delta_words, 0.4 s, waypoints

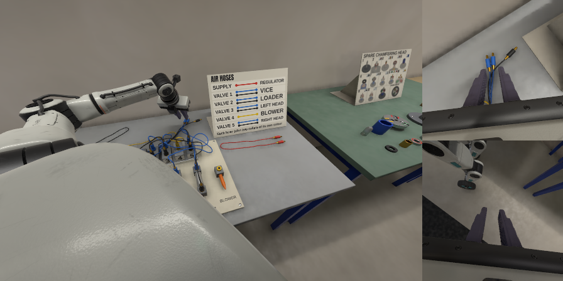R 468 313 -266, -24 94 24, 71 0 71, 27. L -148 437 613, 9 87 49, 99 0 -17, 27. Base. Head 45 45. Camera 509, 0 71 71, 100 0 0

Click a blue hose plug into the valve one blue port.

R right 0 L right 1 down 7 away 3 tipaway 0 B500500500
